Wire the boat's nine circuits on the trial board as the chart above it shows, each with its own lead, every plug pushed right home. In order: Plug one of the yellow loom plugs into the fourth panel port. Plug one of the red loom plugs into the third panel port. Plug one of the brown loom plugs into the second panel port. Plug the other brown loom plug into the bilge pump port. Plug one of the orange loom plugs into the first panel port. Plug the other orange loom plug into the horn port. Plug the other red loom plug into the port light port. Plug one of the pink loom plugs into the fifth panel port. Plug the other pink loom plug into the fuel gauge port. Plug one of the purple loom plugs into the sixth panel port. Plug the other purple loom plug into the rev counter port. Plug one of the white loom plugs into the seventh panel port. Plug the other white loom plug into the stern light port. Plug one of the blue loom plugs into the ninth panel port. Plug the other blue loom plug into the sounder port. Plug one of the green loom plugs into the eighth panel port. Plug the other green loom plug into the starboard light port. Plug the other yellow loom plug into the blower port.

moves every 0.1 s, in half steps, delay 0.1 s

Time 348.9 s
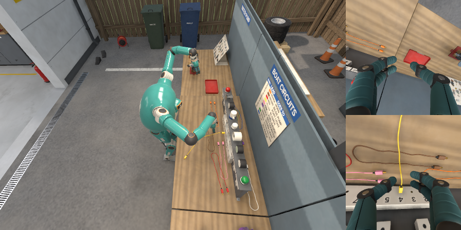C551 R574815452518598511493491599029t500477646i512522647m488522647e516746391 L548759596522597506474500596028t500523645i512478646m488478646e485725643

hold
B500498500
B499493500
B498485499
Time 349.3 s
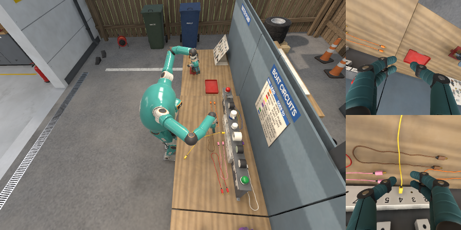C551 R574815452517598510493491599029t500477646i512522647m488522647e516746390 L548759595522597506473500596028t500523645i512478646m488478646e485725642

B498477498
B498471498
B498469498
B497469498
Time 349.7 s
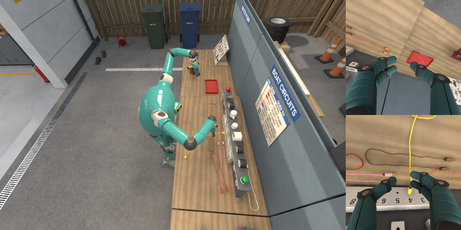C551 R571815439517598511493490599029t500477646i512522647m488522647e514746378 L546759583522597506474500597028t500523645i512478646m488478646e484725631

B497472498
B498477499
B499484499
B500492500
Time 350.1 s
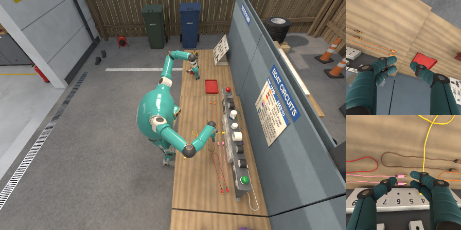C551 R569815428517598511494490599029t500477646i512522647m488522647e511746368 L545759572522597506474499597028t500523645i512478646m488478646e482725620

hold
hold
hold
hold
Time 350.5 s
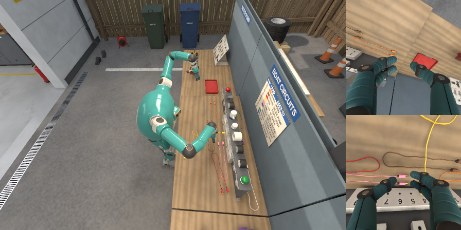C551 R569815429517598510493491599029t500477646i512522647m488522647e511746367 L545759572522597506474500597028t500523645i512478646m488478646e482725620

hold
hold
hold
R502478481500510500500
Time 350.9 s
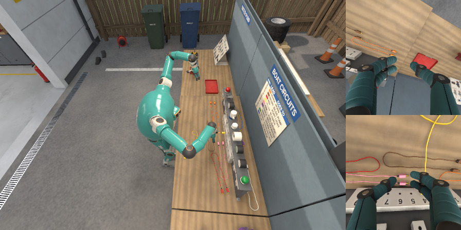C551 R569815428517598510494490599029t500477646i512522647m488522647e511746367 L545759572522597506474500597028t500523645i512478646m488478646e482725620

R502460457498524499500
R503474420498538499500
R504504388497550501500
R505520371497556501500
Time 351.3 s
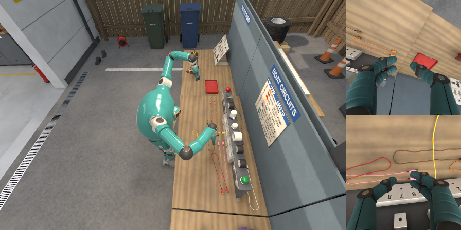C551 R570811412519598505520492598029t500477646i512522647m488522647e504743361 L545759572522597506474500597028t500523645i512478646m488478646e482725620

R506522369497556501500e453496473
R506524369497556501500e460496478
R507524372498556499500e468498484
R507526372497556501500
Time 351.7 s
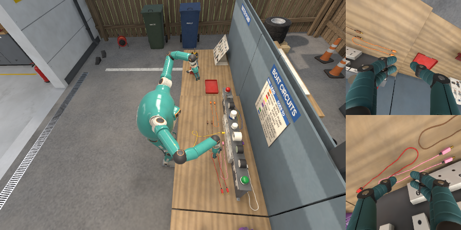C551 R571816383518598495558493581029t500477646i512522647m488522647e495743356 L545759572522597506474500597028t500523645i512478646m488478646e482725620

R508520370496556500500
R506526369496556500500
R507524372496554498500
R507524372496554500500
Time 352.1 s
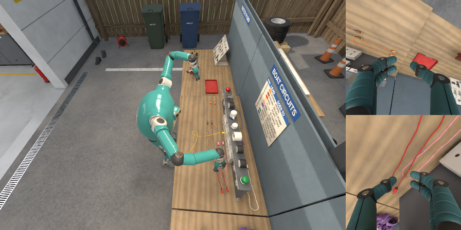C551 R573821355514598486586494550029t500477646i512522647m488522647e493746355 L545759572522597506474500597028t500523645i512478646m488478646e482725620

R508526374497554501500
R508532390497548501500e533526515
R506536413496540500500
R506540448496526498500
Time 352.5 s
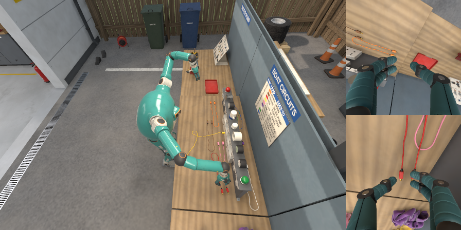C551 R573828330507598481599496516029t500477646i512522647m488522647e499752358 L545759572522597506474500597028t500523645i512478646m488478646e482725620

R503540479498514499500
R502528496
hold
hold
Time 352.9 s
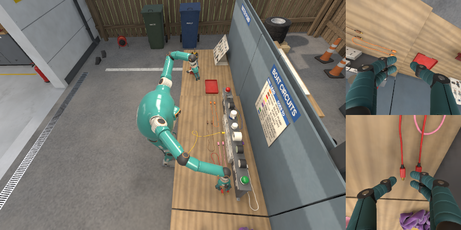C551 R574833327506598480599496510029t500477646i512522647m488522647e502756359 L545759572522597506474500597028t500523645i512478646m488478646e482725620

hold
R499518497500502500500t500503500i500497500m500497500
R500538496t500506498i500496499m500495499
R500544496500502500500t500502500i500498500m500498500
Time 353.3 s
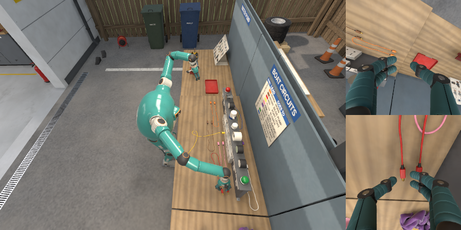C551 R574837327506598480599496509024t500479645i512520647m488520647e503758360 L545759572522597506474500597028t500523645i512478646m488478646e482725620

R501534498i500499500m500499500
R501526498
R500522500
hold
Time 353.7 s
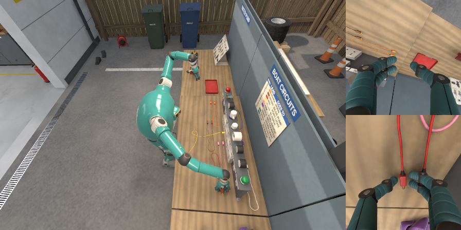C551 R574843326506598479600495508023t500479646i512519646m488519647e504761361 L545759572522597506474500597028t500523645i512478646m488478646e482725620

R498512499
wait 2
R498510499t500505500i500496501m500495500
R498506499
Rm500494500
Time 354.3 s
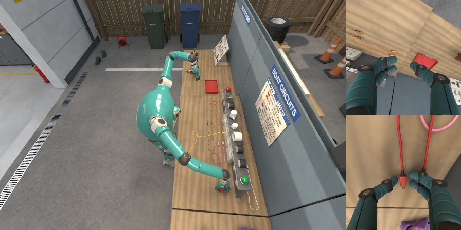C551 R574842326507598479600495509020t500481646i512519646m488517647e504762361 L545759572522597506474500597028t500523645i512478646m488478646e482725620

Rt500505500i500495500m500494500
Rt500505500i500495500m500494500
Rt500499500i500495500m500499500
R496506500t500499500i500495500m500500499
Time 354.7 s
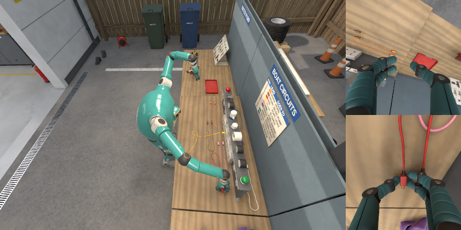C551 R574842326507598480599495509012t500485646i512516647m488513648e504761361 L545759572522597506474500597028t500523645i512478646m488478646e482725620

R496502500i500494500
R496486498
R495466498t500502499i500499499m500498499
R491436500t500514494i500493496m500490496
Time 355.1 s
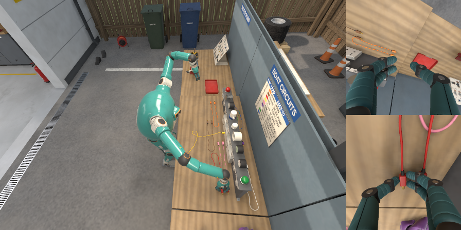C551 R574841326506598480600496509013t500483646i512513647m488514647e503759360 L545759572522597506474500597028t500523645i512478646m488478646e482725620

R481416503t500523489i500485493m500483493e467442481
R468400503
R458394505500500500500i500484493
R459386513497498497500t500521490i500483493m500483493
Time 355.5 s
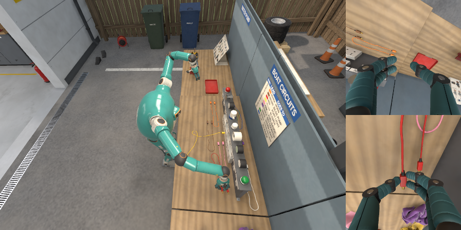C551 R569822327507598479600495509009t500486645i512513646m488512646e493746355 L545759572522597506474500597028t500523645i512478646m488478646e482725620

R464380521492498492500t500523488i500481492m500481492
R474378534489496486500t500526486i500479490m500478490
R481380542487494481500t500527484i500478489m500478489
R484380545485492480500t500527485
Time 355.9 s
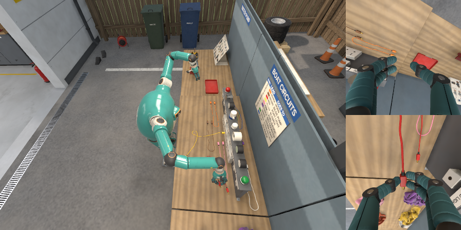C551 R562796333515595473598487512009t500487645i512513646m488512646e477735351 L545759572522597506474500597028t500523645i512478646m488478646e482725620

R484382545485492480500
R487380544486492478500
R489380545484492477500
R489378545485492476500t500524487i500480491m500479490
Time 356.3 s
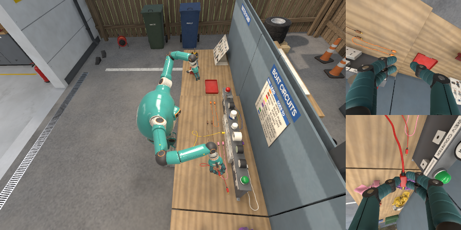C551 R559769343533587464594473520009t500487645i512513646m488512646e467729351 L545759572522597506474500597028t500523645i512478646m488478646e482725620

R489380543485494474500t500525486i500479490
R489378543487494470500t500524487i500480491
R490380542487494470500t500522489i500482492m500481492
R491380540488494468500t500519491i500485493m500484493
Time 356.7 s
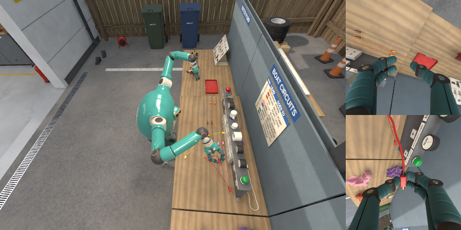C551 R557742352552574457586457529009t500487645i512513646m488512646e463726352 L545759572522597506474500597028t500523645i512478646m488478646e482725620

R493378541489494465500
R494378539490494463500
R495378537489494460500e501484507
R495380537489494460500
